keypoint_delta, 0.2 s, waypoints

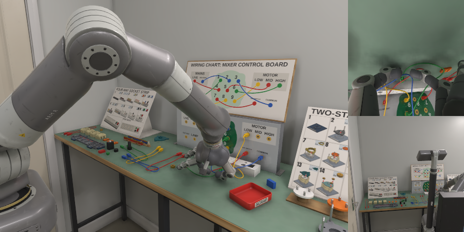R 144 401 789, 11 87 48, -87 -15 48, 17, tips 0 -21 158, 30 125 157, 0 19 160, -30 125 157. Base. Camera 416, 0 22 98, 100 1 0

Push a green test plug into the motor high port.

R487485517495515457512517466t500500500i500500501m500500501r500501500 B500500500
